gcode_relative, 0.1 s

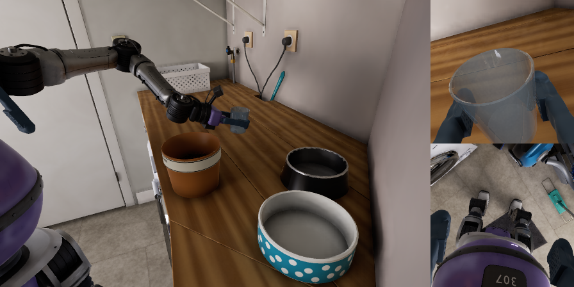R 371 63 276, 0 0 -100, 0 -100 0, 100. L 466 658 94, 59 72 -37, 77 -63 0, 56. Camera 791 -14 398, -48 75 -46, 86 51 -6

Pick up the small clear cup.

T2 G91 G1 X0.0 Y-20.0 Z13.0 A-2.1 B1.9 C-0.4 S50.0
